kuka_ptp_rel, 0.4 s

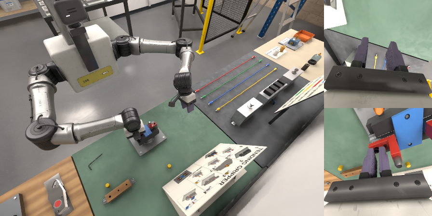R joints 92 14 -95 89 -88 85 -92, 528 8 131, 0 0 -100, 23 97 0, 9. L joints 89 54 -82 102 -105 86 -47, 580 311 196, 32 4 -95, -94 8 -32, 38. Torso joints 342. Base. Camera 893 -89 868, -47 34 -81, 59 81 0

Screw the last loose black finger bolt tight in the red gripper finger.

R: PTP_REL {A1 0.13, A2 1.37, A3 -0.12, A4 2.45, A5 -0.23, A6 -0.06, A7 51.08}
R: GRIP(0.0)
L: PTP_REL {A1 0.02, A2 0.01, A3 0.01, A4 -0.05, A5 0.00, A6 0.01, A7 -0.07}
